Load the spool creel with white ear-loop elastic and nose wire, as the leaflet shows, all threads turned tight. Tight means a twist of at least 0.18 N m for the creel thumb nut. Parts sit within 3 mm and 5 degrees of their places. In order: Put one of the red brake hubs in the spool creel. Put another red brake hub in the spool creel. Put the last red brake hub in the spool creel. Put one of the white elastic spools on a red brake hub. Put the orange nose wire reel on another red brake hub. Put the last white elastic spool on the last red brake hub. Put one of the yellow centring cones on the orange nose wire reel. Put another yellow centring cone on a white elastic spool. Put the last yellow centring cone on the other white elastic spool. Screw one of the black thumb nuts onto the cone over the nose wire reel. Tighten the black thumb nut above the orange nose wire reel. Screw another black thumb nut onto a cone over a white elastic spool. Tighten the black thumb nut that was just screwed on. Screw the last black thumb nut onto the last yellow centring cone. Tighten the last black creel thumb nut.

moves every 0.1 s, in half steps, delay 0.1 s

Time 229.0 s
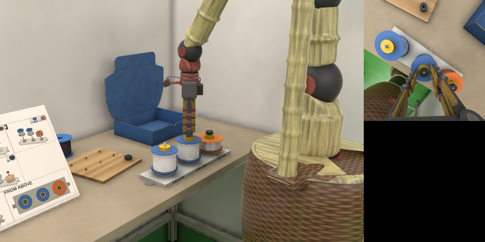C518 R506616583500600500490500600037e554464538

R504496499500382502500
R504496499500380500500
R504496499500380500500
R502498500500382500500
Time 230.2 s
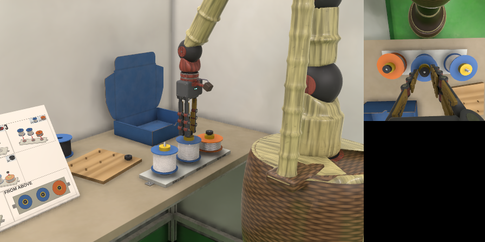C518 R506616583500600501449501414037e554464538

R502496500500382502500
R502496500500380502500
R504496499500380500500
R504498501500382500500
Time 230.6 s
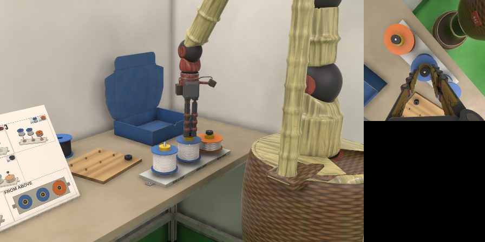C518 R506615583500600500530500405037e554464538

R502498502500382502500
R502498500500382502500
R502496500500382502500
R504496499500382500500
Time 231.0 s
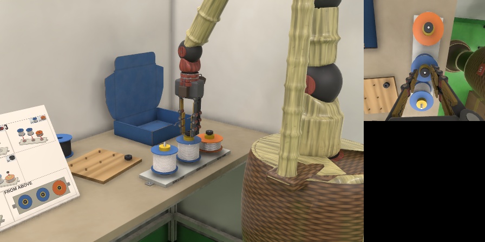C518 R506616583500600500591500458037e554465538

R502496500500388500500
R502498500500428500500
R502498500500470502500
hold
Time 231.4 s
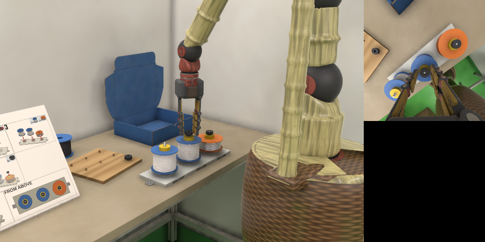C518 R506616583500600500596500529037e554465538

R504496499500500500478
hold
hold
hold
